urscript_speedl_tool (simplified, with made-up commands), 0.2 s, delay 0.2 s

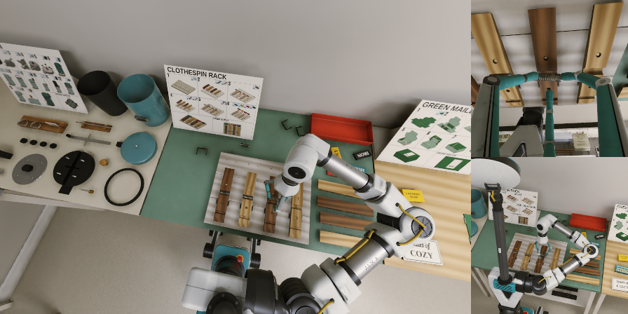R 160 743 89, -6 97 -24, 71 -13 -69, 40, tips 0 -30 199, 24 16 199, -18 10 197. Base. Camera 1634, 0 93 36, 100 0 0

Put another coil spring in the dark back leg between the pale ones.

speedl(in_tool([0.000, 0.000, 0.000, 0.00, 0.00, 0.00]), a=5)
rq_move(217)
set_thumb([0.000, 0.000, 0.000])
set_index([0.000, 0.000, 0.000])
set_middle([0.000, 0.000, 0.000])
set_base([0.000, 0.000, 0.00])
